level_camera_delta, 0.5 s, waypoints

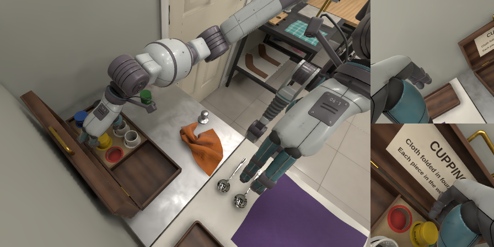R -228 577 325, -20 96 19, -68 1 -73, 60, tips 21 16 153, 30 96 155, 6 97 155. L 195 333 158, 0 100 0, 68 0 73, 119, tips 22 14 152, 30 -130 154, 6 -130 154. Base. Camera 674, 7 83 55, 100 -8 0

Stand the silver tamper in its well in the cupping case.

R676491568489500488500t501501500i500501500m500501500 L501500501 B500500500
